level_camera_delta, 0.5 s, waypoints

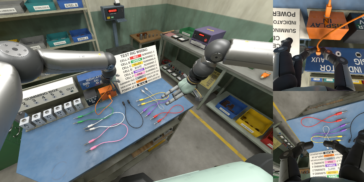R 251 474 410, -8 98 19, -93 0 -36, 25, tips 0 -22 128, 23 102 129, 0 20 130, -23 103 129. L -206 517 583, -27 80 53, -89 0 -45, 7, tips 0 13 144, 23 -77 145, 0 -11 145, -23 -88 141. Base. Camera 1515, 0 72 69, 100 0 0

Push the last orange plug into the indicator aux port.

R500500500500500500501t500500500i500500499m500500500r500500500 L491500515500500500493t500474486i500500500m500537475r500500499 B500500500
